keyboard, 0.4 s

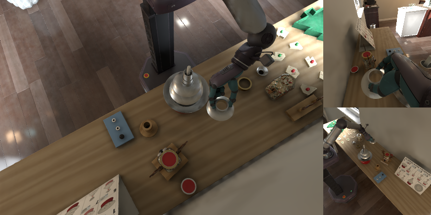R 164 631 225, 7 76 -64, -99 1 -10, 24, tips 17 20 124, 15 73 125, 6 45 63, -10 43 56, -22 41 51. Base. Camera 1776, -6 94 33, 100 7 0

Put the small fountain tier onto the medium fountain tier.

> a42 r61 w55 e4 x15
